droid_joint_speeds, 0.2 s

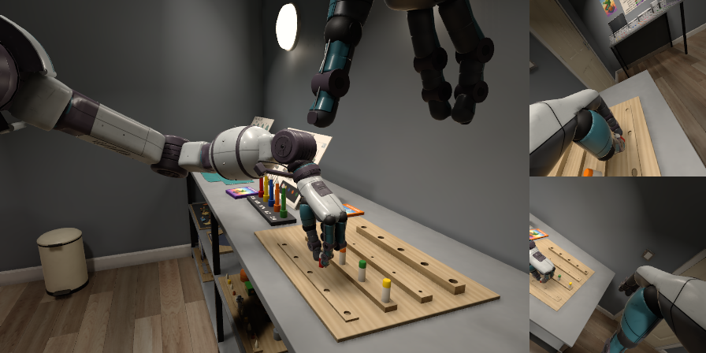R joints 42 108 -4 130 88 -61 43, 546 -409 405, 0 0 -100, 100 0 0, 119, tips 21 -14 152, 30 130 154, 6 130 155. L joints 81 28 -65 99 72 -63 -17, 679 -85 79, 1 -3 -100, -22 97 -3, 0, tips 20 -44 153, 25 -70 155, 9 -54 84. Torso joints 463. Base. Camera 323 -657 415, 36 90 -23, 93 -37 -2

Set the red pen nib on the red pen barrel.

[0.03, -0.01, -0.03, -0.01, 0.00, 0.00, -0.02, 0.00, 0.000, 0.000, 0.000, 0.000, 0.000, 0.000, 0.000, 0.000, 0.000, 0.05, 0.35, 0.13, 0.16, 0.19, -0.05, -0.03, 1.00, 0.000, 0.000, 0.000, 0.000, 0.000, 0.000, 0.001, 0.001, -0.014, -0.001, 0.000, 0.000, 0.00]
